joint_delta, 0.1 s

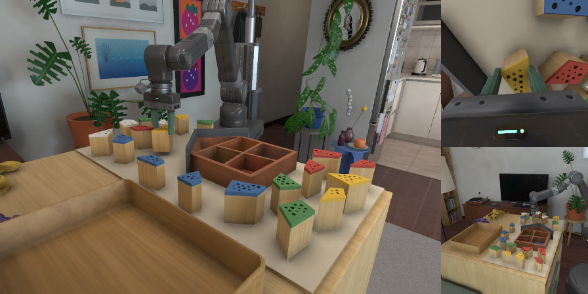R joints -4 46 62 0 72 6, 667 -28 95, 0 0 -100, -5 -100 0, 49. Torso joints 432. Base. Camera 1394 466 354, -87 -35 -35, -38 93 2

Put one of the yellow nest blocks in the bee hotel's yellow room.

R475470484500548545490
